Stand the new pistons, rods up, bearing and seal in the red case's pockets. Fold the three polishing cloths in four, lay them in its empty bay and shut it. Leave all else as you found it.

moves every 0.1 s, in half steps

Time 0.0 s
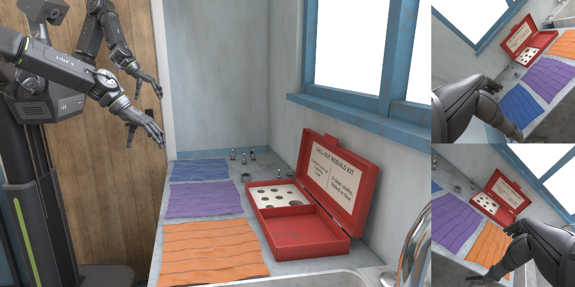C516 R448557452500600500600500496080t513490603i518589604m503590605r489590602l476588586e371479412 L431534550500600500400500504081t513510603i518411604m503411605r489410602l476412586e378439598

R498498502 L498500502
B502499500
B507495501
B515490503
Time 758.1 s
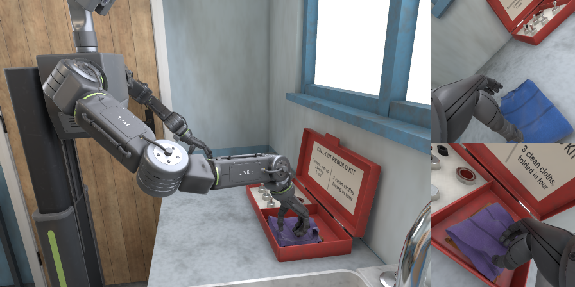C516 R548616428476597498597524509028t513519605i517560605m503560605r489560602l477562592e471552390 L480607552500600500400500490081t512511603i518411604m503411605r489410602l477413586e409534602

R516496499500500498500
R518498499
R518498499500500496500
R518498499
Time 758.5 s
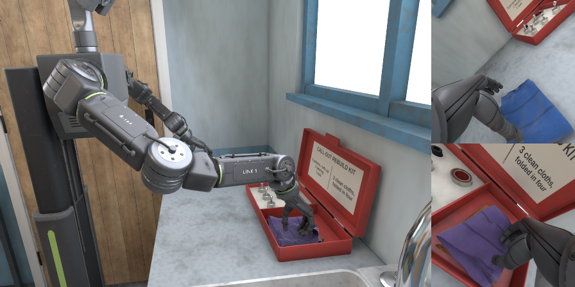C516 R552616428477597498597523509028t513519605i517560605m503560605r489560602l477562592e473552393 L480607552500600500400500490081t512511603i518411604m503411605r489410602l477413586e409534602

R518498499
R518498499500500496500
R518500499
R518500499
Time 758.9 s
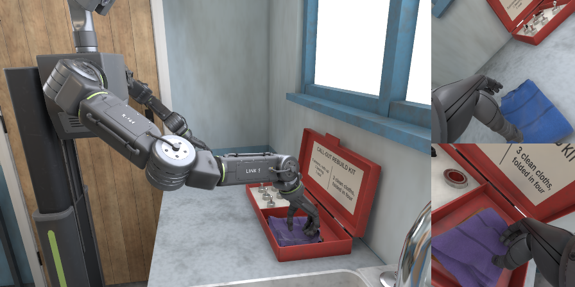C516 R555616428479598497597522509028t513519605i517560605m503560605r489560602l477562592e475551395 L480607552500600500400500490081t512511603i518411604m503411605r489410602l477413586e409534602

R516500501502500496500
R516500499
R514500499
R514498501500500496500
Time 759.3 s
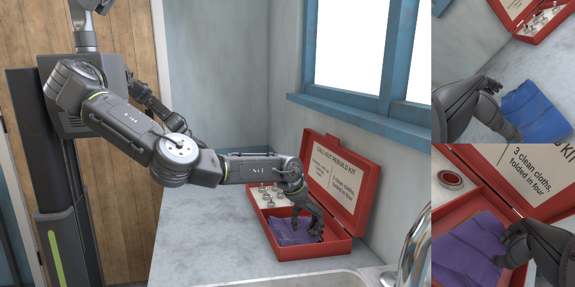C516 R558616428480598498597520510028t513519605i517560605m503560605r489560602l477562592e476551398 L480607552500600500400500490081t512511603i518411604m503411605r489410602l477413586e409534602

R514498501
R516498501500500496500
R516500501
R514500501500500496500
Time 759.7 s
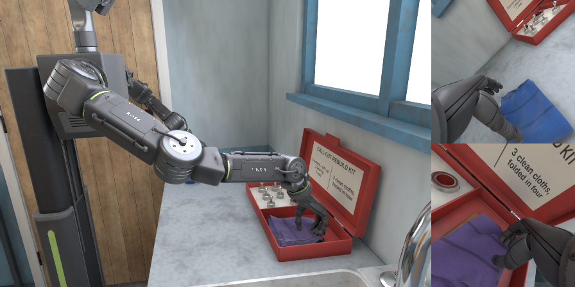C516 R561616428482598498598518510028t513519605i517560605m503560605r489560602l477562592e478550401 L480607552500600500400500490081t512511603i518411604m503411605r489410602l477413586e409534602

R514500501500500496500
R514500501
R514500501502500496500
R514500499
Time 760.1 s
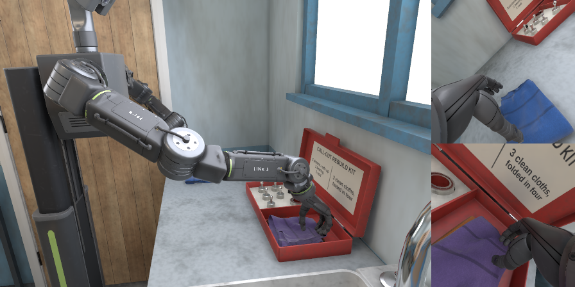C516 R564617428484599498598516510028t513519605i517560605m503560605r489560602l477562592e480549404 L480607552500600500400500490081t512511603i518411604m503411605r489410602l477413586e409534602

R514500499500500496500
R514498501500500496500
R512492501500500494500
R510486501502500492500
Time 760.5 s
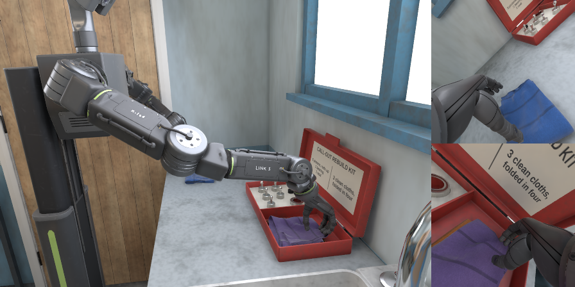C516 R567617429486599498599514510028t513519605i517560605m503560605r489560602l477562592e481549407 L480607552500600500400500490081t512511603i518411604m503411605r489410602l477413586e409534602

R506482502501500490500
R504478500501500490500
R500476500501500490500
R500476500501500488500
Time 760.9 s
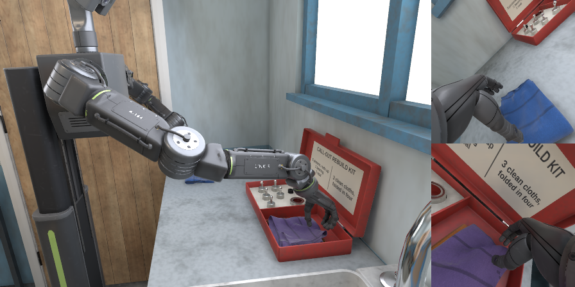C516 R569613429492600499599508510028t513519605i517560605m503560605r489560602l477562592e480549404 L480607552500600500400500490081t512511603i518411604m503411605r489410602l477413586e409534602

R498476502501500488500
R498476500501500488500
R494474502501500490500
R490474503502498492500
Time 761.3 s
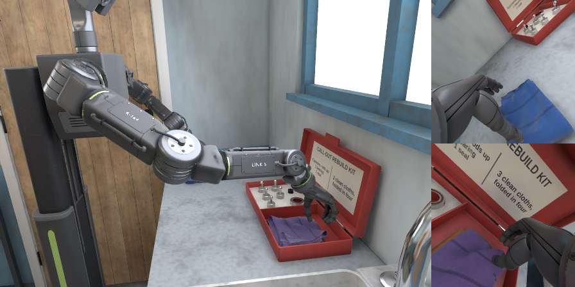C516 R569609430499600499600501510028t513519605i517560605m503560605r489560602l477562592e478550399 L480607552500600500400500490081t512511603i518411604m503411605r489410602l477413586e409534602

R480470507502496494500
R470466510502494496500
R463460512502494498500e484494457
R459458512500492498500
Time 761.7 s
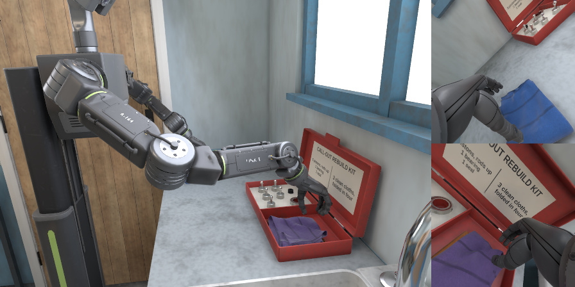C516 R564603431502600500599498513028t513519605i517560605m503560605r489560602l477562592e475550393 L480607552500600500400500490081t512511603i518411604m503411605r489410602l477413586e409534602

R457460512500492498500
R459462512500492498500
R464468510502494498500
R472474509502494498500
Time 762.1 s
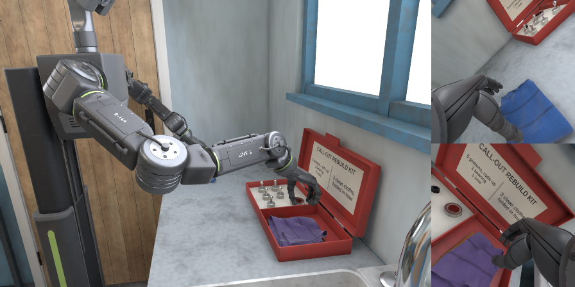C516 R558598433503600500599497517028t513519605i517560605m503560605r489560602l477562592e472549386 L480607552500600500400500490081t512511603i518411604m503411605r489410602l477413586e409534602

R482484505
hold
hold
hold
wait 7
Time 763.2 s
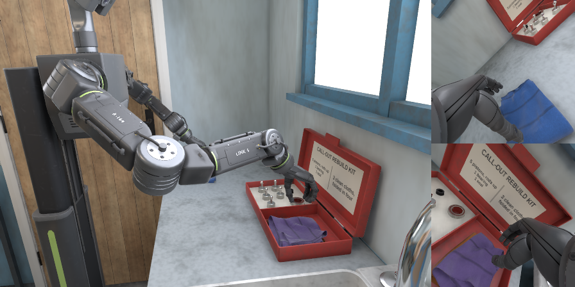C516 R556596434503600501598496518028t513519605i517560605m503560605r489560602l477562592e471548385 L480607552500600500400500490081t512511603i518411604m503411605r489410602l477413586e409534602

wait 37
R492506494500502498500t500499500i501501500m500502500r500502500l500501500
R487514491500504498500t500496500i501503500m500504500r500504500l500504500
R481524485502506496500i500503500
R479528483502508494500
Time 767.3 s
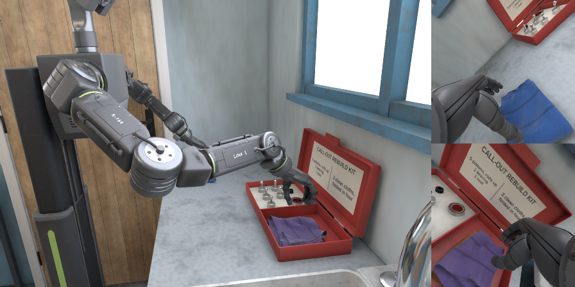C516 R555597433504600500598496517033t512517605i518562605m503563605r489563602l477564592e469550384 L480607552500600500400500490081t512511603i518411604m503411605r489410602l477413586e409534602

R477532481502510492500
R475534481500510492500
R477534485500508494500
R479532487500506496500
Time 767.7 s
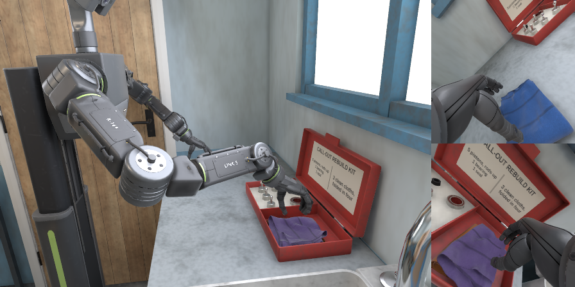C516 R551604430509600501599491511036t512515605i517563605m503564605r489564602l477566592e465553381 L479607552500600500400500490081t512511603i518411604m503411605r489410602l477413586e409534602

R483528491
R486524495502502498500
R488522497
R490522497
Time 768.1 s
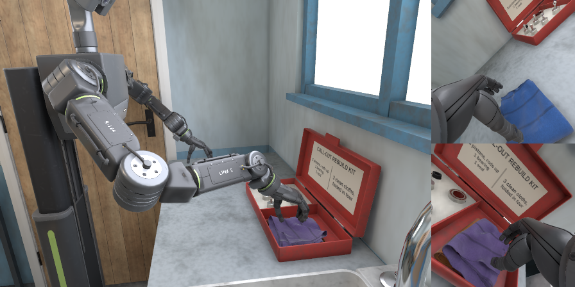C516 R549608429510599501599490509036t512515605i517563605m503564605r489564602l477566592e462555381 L480607552500600500400500490081t512511603i518411604m503411605r489410602l477413586e409534602

R490522497
R490522499
R490524499
R492522498
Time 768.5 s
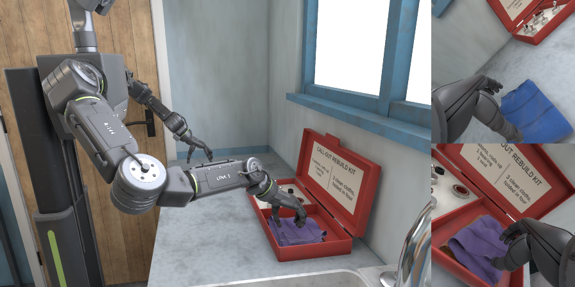C516 R548612429510599501599490509036t512515605i517563605m503564605r489564602l477566592e461556381 L480607552500600500400500490081t512511603i518411604m503411605r489410602l477413586e409534602

R494520498
R494516498
R496514500
R498512500
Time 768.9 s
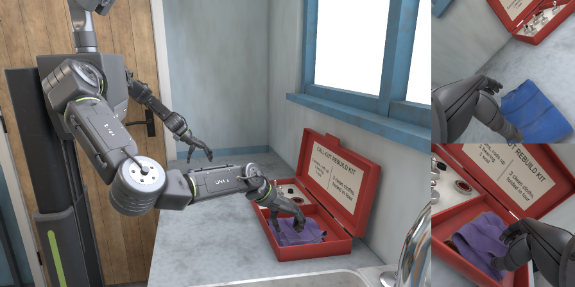C516 R547616429510599501599490509036t512515605i517563605m503564605r489564602l477566592e460558382 L480607552500600500400500490081t512511603i518411604m503411605r489410602l477413586e409534602

R498512500
R498512498
R498512498
R498512498e504498504
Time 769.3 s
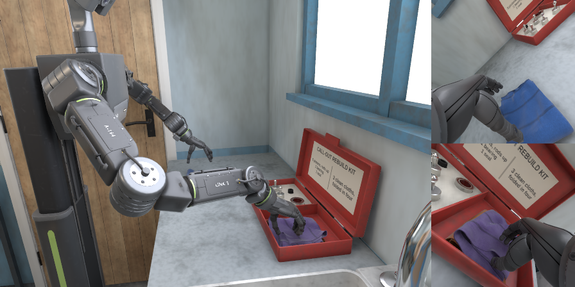C516 R547618429510599501599490509036t512515605i517563605m503564605r489564602l477566592e460559382 L480607552500600500400500490081t512511603i518411604m503411605r489410602l477413586e409534602

hold
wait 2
R498500500
hold
hold
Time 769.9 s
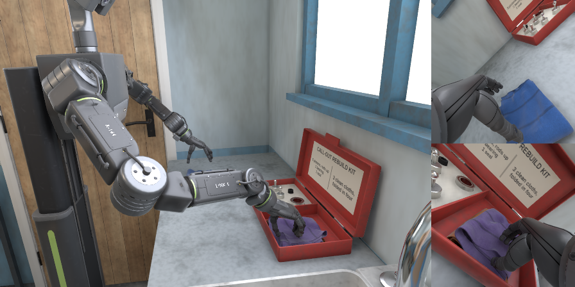C516 R547619429510599501599490509036t512515605i517563605m503564605r489564602l477566592e460558383 L480607552500600500400500490081t512511603i518411604m503411605r489410602l477413586e409534602

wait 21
R500500496
R502502496t500502500i500498500m500498500r500498500l500498500
R502502496t500506499m500499500
R502502498t500503500m500498500r500498500l500499500
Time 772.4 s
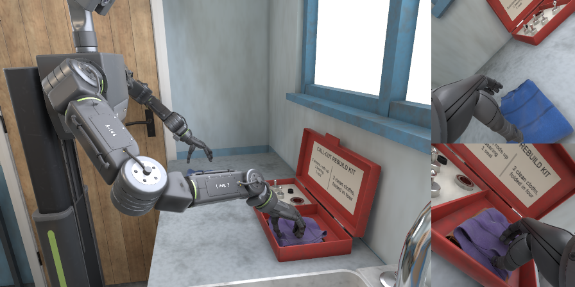C516 R548620428510599501599490509031t512518604i517562605m503562605r489562602l477564592e460558383 L480607552500600500400500490081t512511603i518411604m503411605r489410602l477413586e409534602

R504500500t500502500m500499500r500495500l500494500
R504500500t501506499i500497500m500498500r500495500
R506500500t500503500i500496500m500495500r500497500l500497500
Rt500503500i500498500m500499500r500497500l500497500
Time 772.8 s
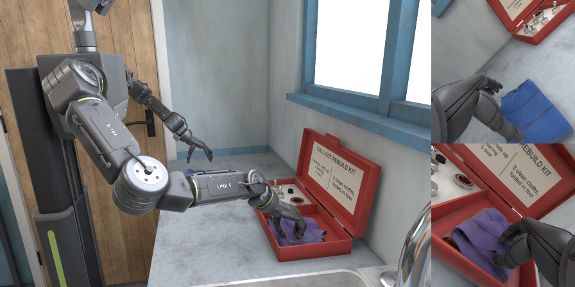C516 R549620428510599501599490509023t513522604i517558605m503559605r489557602l476559592e461558384 L480607552500600500400500490081t512511603i518411604m503411605r489410602l477413586e409534602

R504498500t500499501i500499500m500498500
R504498500t500503500i500495500m500495500r500496500l501496500
R506498500t500504500m500495500
R506500500t500502500i500497500m500498500l500498500
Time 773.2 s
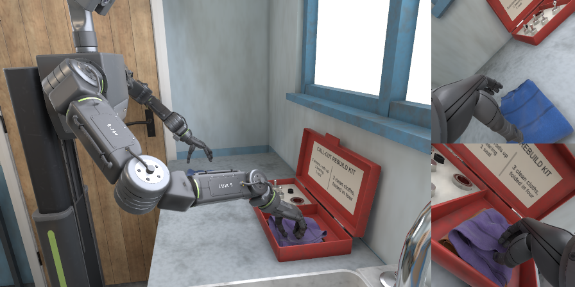C516 R550620428510599501599490509017t513525604i517554605m503555605r489553602l477555592e462558384 L480607552500600500400500490081t512511603i518411604m503411605r489410602l477413586e409534602

Rt500505499i500498500m500499500r500496500l500496500
Rt500501500m500498500r500500499l500500499
R498498500t500504499i500498499r500496500l500496500
Rt500500501i500498500m500498500
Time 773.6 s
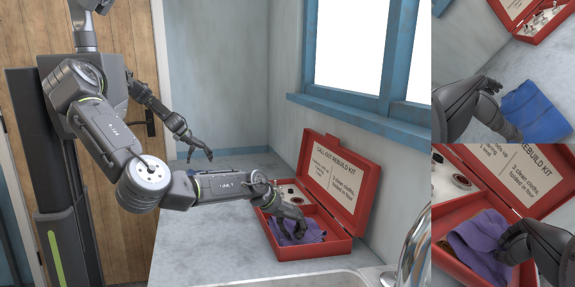C516 R550620428510599501599490509012t513528604i517552605m503553605r489550602l477552592e462558385 L480607552500600500400500490081t512511603i518411604m503411605r489410602l477413586e409534602

Rt500503500i500496500m500495500r500495500l500495500
Rt500503500m500495500r500494500l500494500
Rt500505500i500495500m500495500r500495500l500494500
Ri500496500m500495500r500495500l500494500
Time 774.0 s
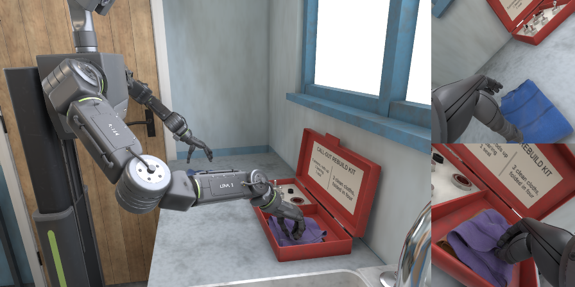C516 R550620428510599501599490509003t513531604i517547605m503547605r489544602l476545592e462558385 L480607552500600500400500490081t512511603i518411604m503411605r489410602l477413586e409534602

Rt500504500i500495500m500495500r500494500l501494500
Rt500505500i500495500m500494500r500495500
Ri500495500m500494500
Rt500506499i500493498m500494499
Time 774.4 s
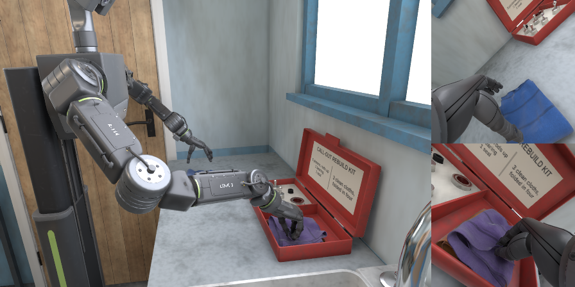C516 R550620429510599501599490509000t513532605i518545606m503542606r489539603l477540592e462558385 L480607552500600500400500490081t512511603i518411604m503411605r489410602l477413586e409534602

Rt500508499
Rt500510497
Rt501517494i499492497m501496498
Rt502522492i499490496m501494497
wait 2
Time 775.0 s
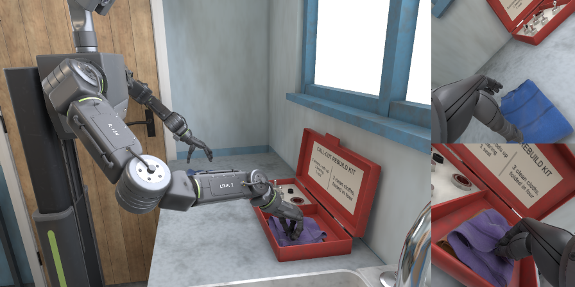C516 R550620429510599501599490509000t513533606i519541605m503539606r489538602l477540592e462558385 L480607552500600500400500490081t512511603i518411604m503411605r489410602l477413586e409534602

Rt501521492
R498500498
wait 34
R496498500
R494496500
R494494498498498500500
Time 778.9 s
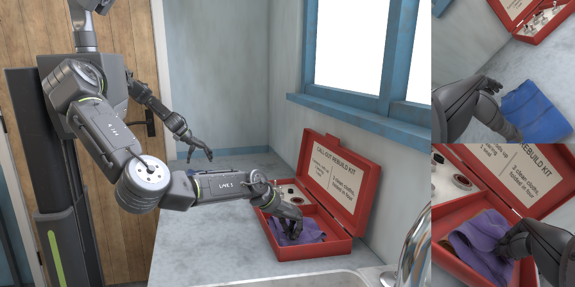C516 R550620429510599501599490509000t513533606i519541605m503539606r489538602l477540592e462558385 L480607552500600500400500490081t512511603i518411604m503411605r489410602l477413586e409534602

R492492498
R492494498
R490494499
R490496499
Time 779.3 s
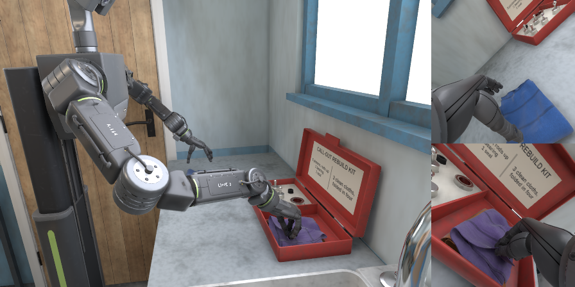C516 R549619428510599500599490510000t513533606i519541605m503539606r489538602l477540592e461558383 L480607552500600500400500490081t512511603i518411604m503411605r489410602l477413586e409534602

R490498499502500498500
R490500499
R488500499
R488500499500500498500
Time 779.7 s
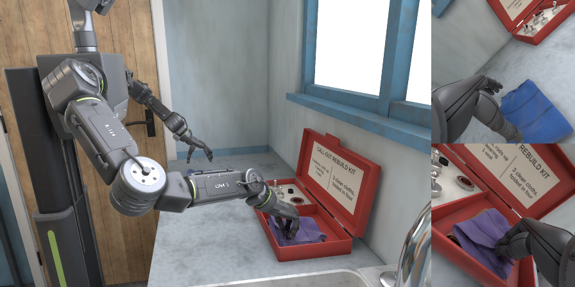C516 R547619428511599501599489510000t513533606i519541605m503539606r489538602l477540592e460558382 L480607552500600500400500490081t512511603i518411604m503411605r489410602l477413586e409534602

R488500499
R490500499500500496500
R490500499
R488500499
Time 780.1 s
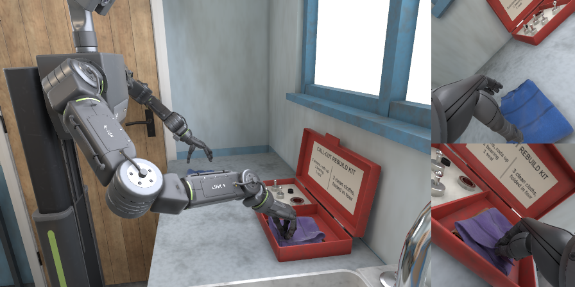C516 R546619428513599501599487510000t513533606i519541605m503539606r489538602l477540592e459559381 L480607552500600500400500490081t512511603i518411604m503411605r489410602l477413586e409534602

R488500499
R492500498500500498500
hold
hold
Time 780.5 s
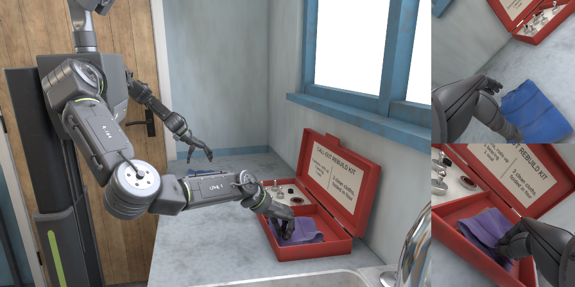C516 R545619428514599501598486510000t513533606i519541605m503539606r489538602l477540592e457559381 L480607552500600500400500490081t512511603i518411604m503411605r489410602l477413586e409534602

R498498500
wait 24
R498498500500502502500t501520493m501495497r500501500l499501500
Rt501510496i498499499m501502499r500506500l498506501
R498498500500502504500t500496498i500509500m500513501r500511500l498515501
R496498498502500504500t500490499i499510500m500514500r499515500l501516500
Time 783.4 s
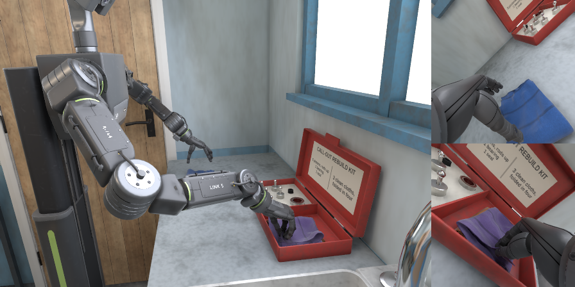C516 R544619428512599501599488510000t512533605i518544606m503544606r489544602l475546593e458559381 L480607552500600500400500490081t512511603i518411604m503411605r489410602l477413586e409534602

R496496498500500506500t501489499i499514499m501514500r500511500l501512499
R496494498500500506500i499510500m501506499r500507500l501505499
R498492500500500506500t500497500i500505500
R498492500500500506500
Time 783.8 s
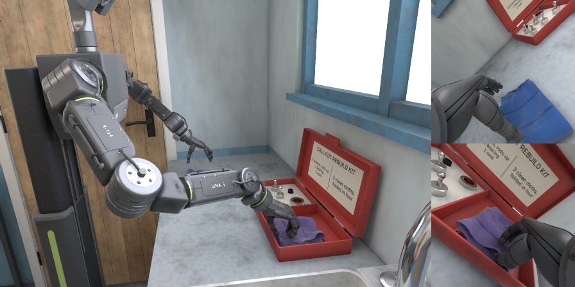C516 R544619428509600501599490510020t513523604i518556605m504556605r489555602l476558592e459558381 L480607552500600500400500490081t512511603i518411604m503411605r489410602l477413586e409534602

R496492498498500508500i500499500
R496492498
R496490498498500506500
R496490498500500506500
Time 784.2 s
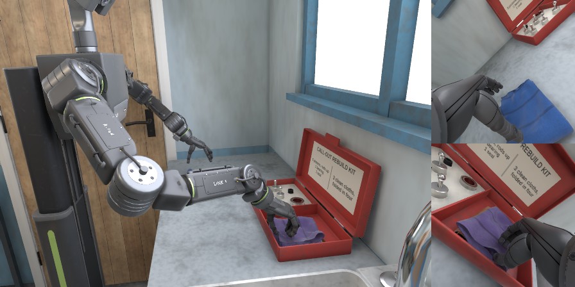C516 R544618428505600500599495510020t513523605i518555605m504556605r489556602l477558592e460557381 L480607552500600500400500490081t512511603i518411604m503411605r489410602l477413586e409534602

R494488498
R494488498500500504500
R494488498500500504500
R494488500500500504500
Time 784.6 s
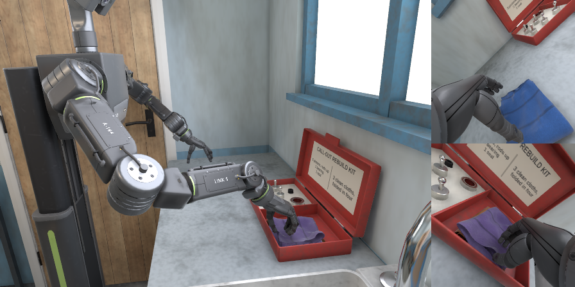C516 R543616428502600501600498510020t513523605i518555605m504556605r489556602l477558592e460556380 L480607552500600500400500490081t512511603i518411604m503411605r489410602l477413586e409534602

R494488500500500504500
R494488500
R496484500498500502500
R496480500
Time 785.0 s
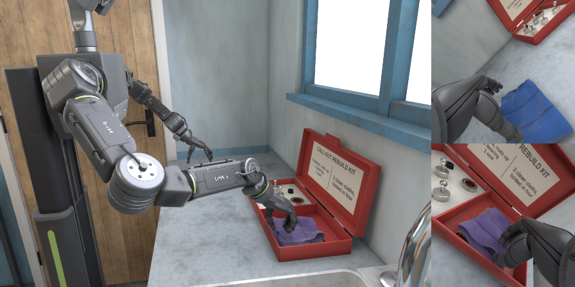C516 R542614428500600500600500510020t513523605i518555605m504556605r489556602l477558592e460555379 L480607552500600500400500490081t512511603i518411604m503411605r489410602l477413586e409534602

R496476500
R496474502
R496474502
R496474502
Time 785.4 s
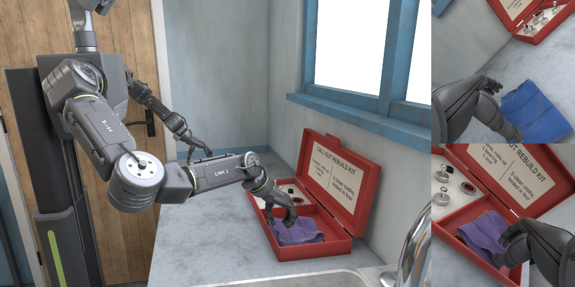C516 R542610428500600500600500509020t513523605i518555605m504556605r489556602l477558592e461554378 L480607552500600500400500490081t512511603i518411604m503411605r489410602l477413586e409534602

R496474502
R496478502
R496484500
R498492500
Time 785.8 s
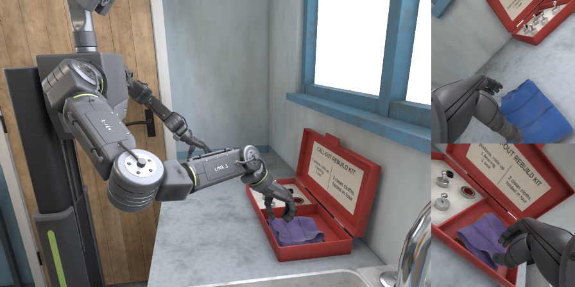C516 R541606429500600500600500509020t513523605i518555605m504556605r489556602l477558592e461553377 L480607552500600500400500490081t512511603i518411604m503411605r489410602l477413586e409534602

hold
hold
hold
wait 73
L500508496502502498500t500496501i500501500m500501500r500501500l500501501
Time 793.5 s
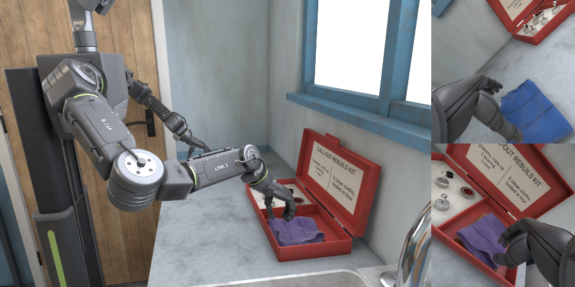C516 R541606429500600500600500510020t513523605i518555605m504556605r489556602l477558592e461553377 L480607552500600500400500490081t512510603i518411604m503411605r489410602l477413586e409534602

L500520494502506498500t500490502i500505501m500505500r500505500l500504502
L500530492500510498500i500506501
L500534492500512498500i500507501m500505500r500505500
L500536492500512498500t500498500m500505500r500505500
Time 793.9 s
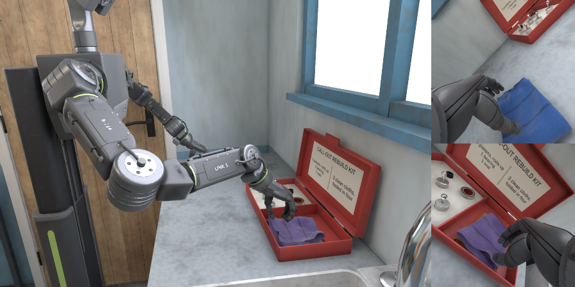C516 R541606429500600500600500510020t513523605i518555605m504556605r489556602l477558592e461553377 L480612551501600500400501496071t513501605i517419605m503417605r489416602l477417588e409537601

L499536490500510498500t500497500i500502500m500501500r500505500l500502501
L500532492500508500500t500487501i500506501m500503501r500503500
L500528494t500497500i500501500m500502500l500499500
L500524496t500504500l500501501
